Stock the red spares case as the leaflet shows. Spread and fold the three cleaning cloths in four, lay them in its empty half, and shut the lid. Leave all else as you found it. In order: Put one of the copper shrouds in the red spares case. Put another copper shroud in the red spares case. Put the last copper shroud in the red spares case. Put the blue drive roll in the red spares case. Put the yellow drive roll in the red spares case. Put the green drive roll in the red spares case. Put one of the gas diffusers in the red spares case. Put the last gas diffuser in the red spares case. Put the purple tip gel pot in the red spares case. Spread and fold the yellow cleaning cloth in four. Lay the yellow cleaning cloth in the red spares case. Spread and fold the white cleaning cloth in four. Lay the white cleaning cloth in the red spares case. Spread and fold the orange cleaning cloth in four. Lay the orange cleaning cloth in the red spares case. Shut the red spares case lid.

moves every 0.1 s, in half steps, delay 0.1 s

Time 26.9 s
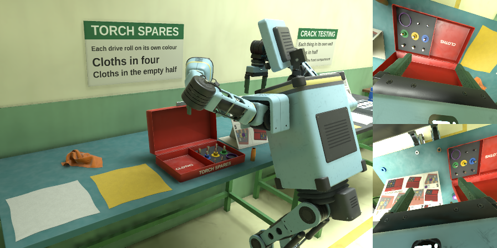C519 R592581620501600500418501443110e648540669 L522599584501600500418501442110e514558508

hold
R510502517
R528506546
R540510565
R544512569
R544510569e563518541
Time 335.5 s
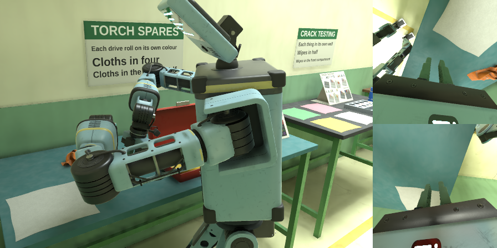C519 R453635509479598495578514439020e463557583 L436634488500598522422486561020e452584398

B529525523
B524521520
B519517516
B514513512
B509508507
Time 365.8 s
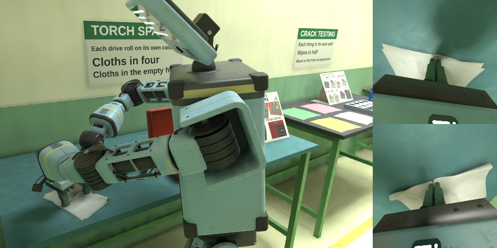C519 R408666509488598486575500434003e446576577 L395664488510598514418500558003e445594429

R498472499 L500472500
R500472500 L502472501
R500484500 L502484501
R500496500 L500496500
hold
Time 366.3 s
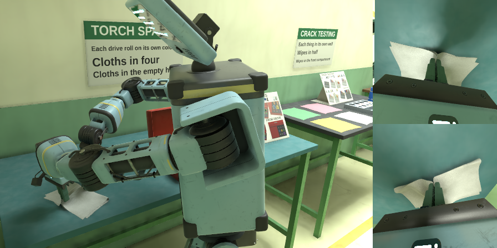C519 R408660509488598487575500434003e446573578 L395658488510599514418500558002e443592426

hold
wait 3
R502502499
L501504498
hold
hold
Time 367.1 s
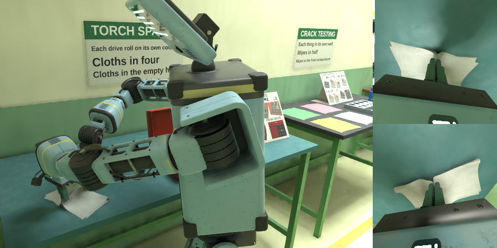C519 R408660509488598487575500434003e446573578 L395658488510598514418500558002e443592426

hold
R500486500 L500484500
R500468500 L500466500
R500458500 L500458500
R502464501 L502464501
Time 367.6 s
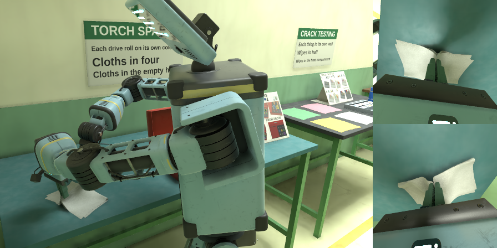C519 R408655509488598487575500434003e446572579 L395654488510599514418500558002e442590425

R502478501 L500478500
hold
hold
hold
hold
R500476500 L500476500
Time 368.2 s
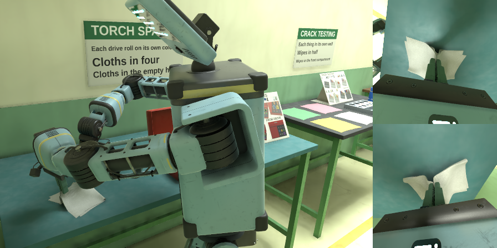C519 R408651509489598487575500434003e446569580 L395650488510598514418500558002e441588423

R500452500502500501500 L500452500499498502500
R500440500 L500440500
R502444499 L502444501
R501444498 L499442502
R501444498 L500442500502500501500
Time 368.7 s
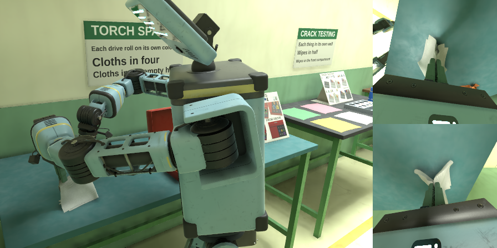C519 R408638509488598487575501434003e447564582 L395637488509599514418500557002e439584421

R502446486503498505500e495466494 L501446488505500506500
R506448473505498510500 L504450472506500508500
R508450465507496510500 L504450466507498510500
R506448464507496510500 L504448466507498510500
R507452469509498511500 L505450468507498510500
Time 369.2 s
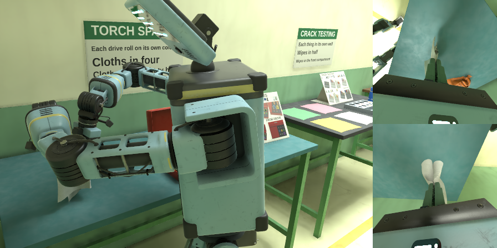C519 R409624503482598491577508436003e446556579 L396622482502598518418491556002e436579410

R506456471507498510500 L504452472507498510500
R504470480504498507500 L503470482504500507500
hold
hold
hold
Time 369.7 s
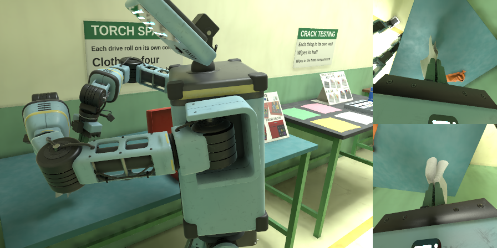C519 R410616498476597495577516438003e443550574 L397614477496597522418484555002e436577399

hold
hold
R501500498
L498498499
hold
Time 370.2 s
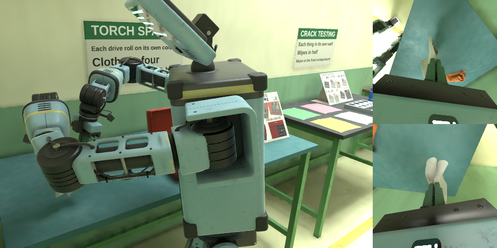C519 R410616498476597495577516438003e443550574 L397614477496597522418484555002e436577400

L500500500
R500498500
hold
hold
hold
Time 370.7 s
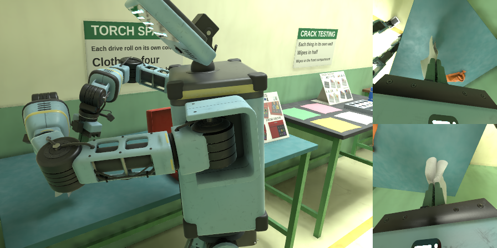C519 R410616498476597495577516438003e443550574 L397614477496597522418484555002e436577400

hold
L500508500505500497500
L501518502510500495500
L501522502512500493500
L501520502512500493500
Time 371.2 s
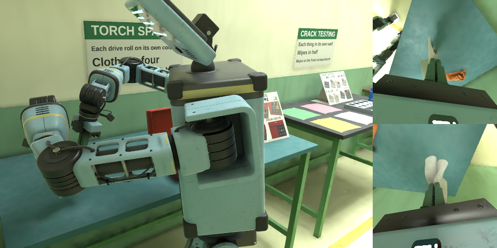C519 R410616498476597495577516438003e443550574 L397617478499596527418484555002e437579399

R500500500 L503522503512500493500
L505522506512500493500
L504522507513498491500
L503520505510498493500
L501512502507500496500
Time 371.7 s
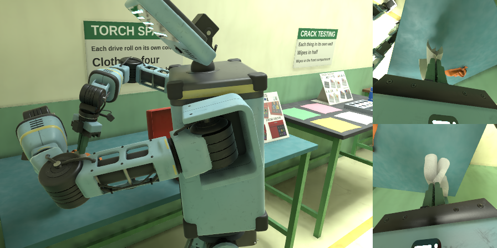C519 R410616498476597495577516438003e443550574 L398622479506592538416484552002e438585396

hold
hold
L500502500
hold
hold
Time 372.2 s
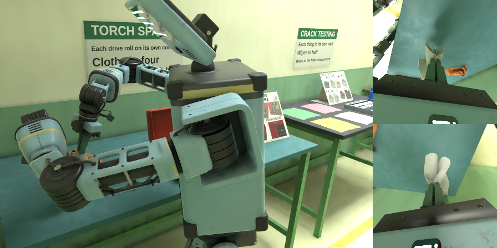C519 R410616498476597495577516438003e443550574 L398623479507591540416484552002e439587396

hold
hold
hold
hold
hold
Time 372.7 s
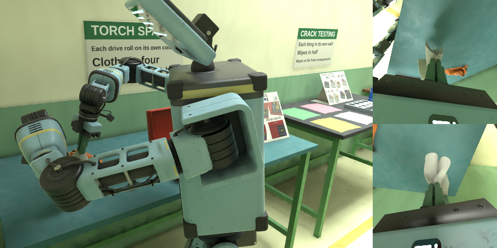C519 R410616498476597495577516438003e443550574 L398623480507591540416484552002e439587396

hold
hold
hold
hold
hold
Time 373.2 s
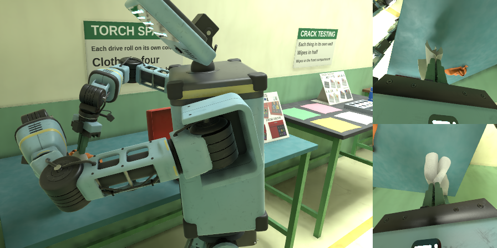C519 R410616498476597495577516438003e443550574 L398623480507591540416484552002e439587396

hold
R508500509 L513514514510500493500
R516500515 L525528530523500484500
R520500518 L531536538528500481500
R519498520 L533534539528500483500
R519498520 L536532542528500483500
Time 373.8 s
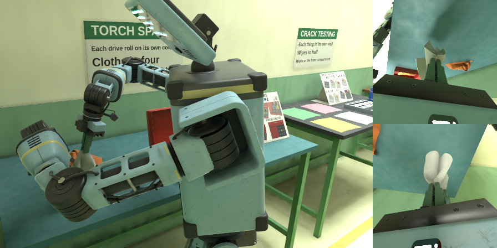C519 R413616501476597495577516438003e445550576 L404629486517582554414485550002e441594396

R520498518 L534528541525500484500
R513498512 L522518525515500492500
L508508509505500497500
hold
hold
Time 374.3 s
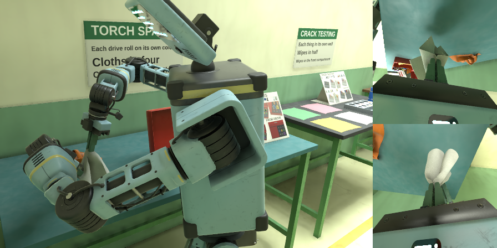C519 R416616504476597495577516438002e447551580 L409633493524571566413485547002e445603398

hold
hold
hold
L499504498
hold
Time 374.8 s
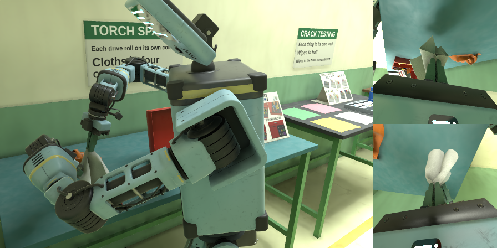C519 R416616504476597495577516438002e447551580 L409633493524571566413485547002e445603398

hold
hold
hold
hold
hold
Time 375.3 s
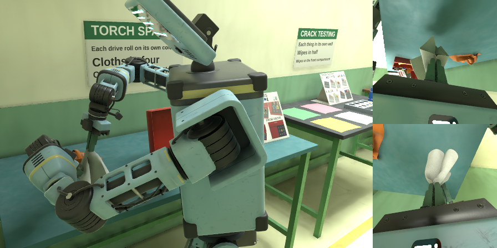C519 R416616504476597495577516438002e447551580 L409633493524571566413485547002e445603398

hold
hold
hold
hold
hold
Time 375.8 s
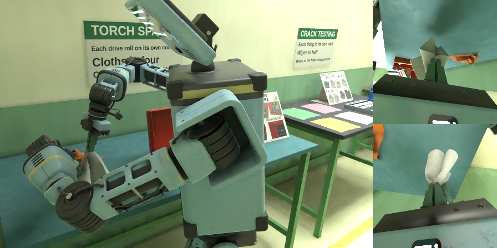C519 R416616504476597495577516438002e447551580 L409633493524571566413485547002e445603398

hold
hold
hold
L500500500
L501498502
hold
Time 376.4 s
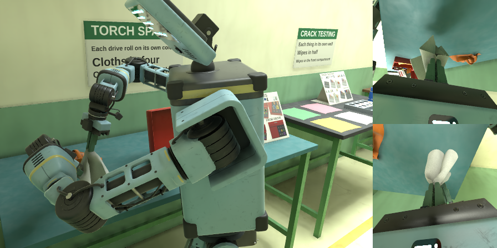C519 R416616504476597495577516438002e447551580 L409632493524571566413485547002e445603398

hold
hold
hold
hold
hold
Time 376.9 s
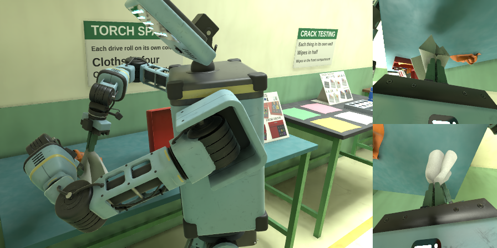C519 R416616504476597495577516438002e447550580 L410632493524571566413485548002e445603398

hold
hold
hold
hold
hold
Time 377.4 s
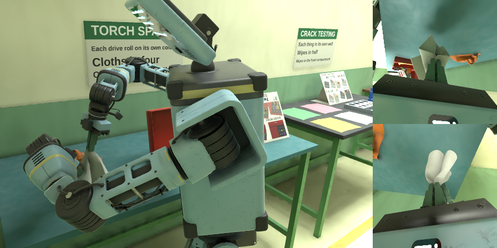C519 R416616504476597495577516438002e447550580 L410632493524572566413485548002e445602398

hold
hold
hold
hold
hold
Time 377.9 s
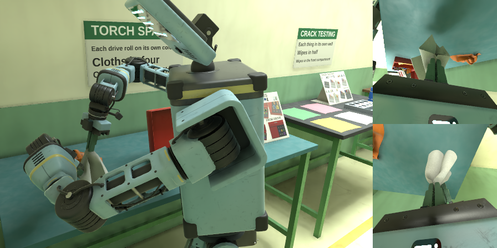C519 R416616504476597495577516438002e447550580 L410632493524572566413485548002e445602398

L500500500500500500540
L500500500500500500540
L500500500500500500540
L500500500500500500530
hold
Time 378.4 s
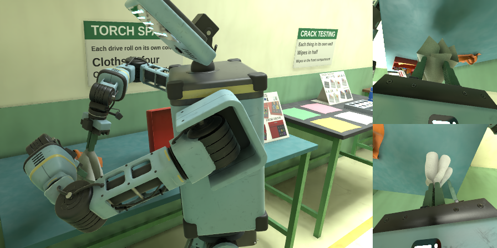C519 R416616504476597495577516438002e447550580 L410632493524572566413485548041e445603398

hold
hold
hold
hold
hold
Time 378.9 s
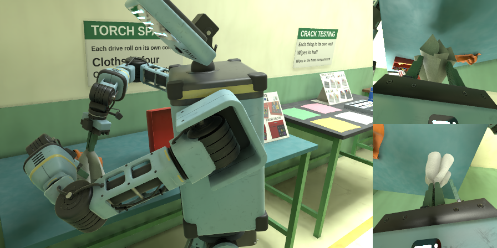C519 R416616504476597495577516438002e447550580 L410632493524572566413486548056e445603398

hold
hold
hold
hold
hold
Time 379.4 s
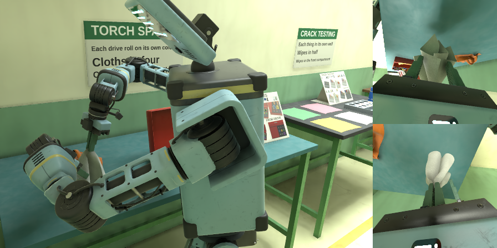C519 R416616504476597495577516438002e447550580 L410632493524572566413485548056e445603398

hold
hold
hold
hold
hold
